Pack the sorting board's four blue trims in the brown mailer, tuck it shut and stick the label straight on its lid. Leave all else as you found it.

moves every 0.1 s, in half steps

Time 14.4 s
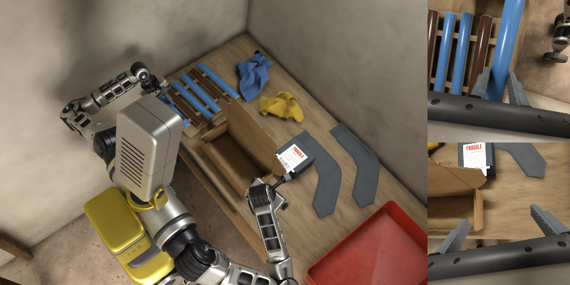C562 R558825374534586537574500433110e557813292 L460849475543590488427526436032e379813440

L566470445
L578490440497504501500
L584498439e547504535
L585500437496502498500e559524525
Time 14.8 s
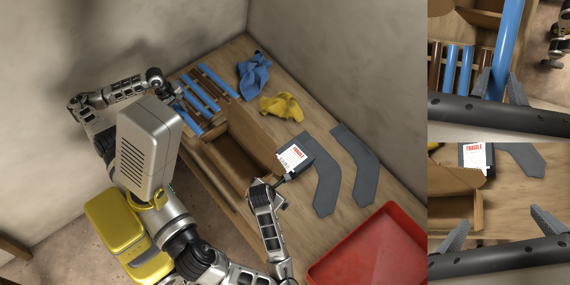C562 R558825374534586537574500433110e557813292 L475845462541590486426524438032e386811447

L586500435e570538518
L585502437496504498500e580546512
L585502437e588548505
L585500437498504499500
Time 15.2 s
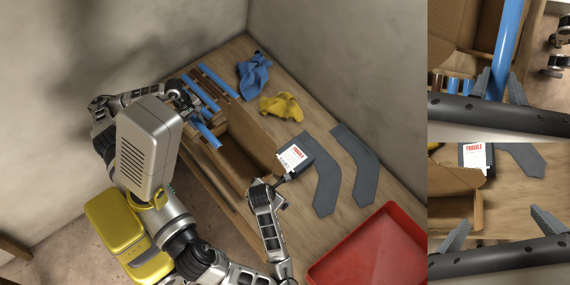C562 R558825374534586537574500433110e557813292 L491846451542589483425524438032e403820450

L583498436
L583498436496502498500
L583500436496502498500
L584500439498504499500e596526479
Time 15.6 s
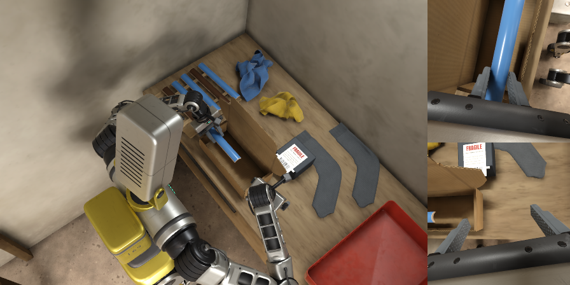C562 R558825374534586537574500433110e557813292 L512846436542589481424523440032e423827449

L584500439498504499500e594520474
L579500438e588512473
L552498460
hold
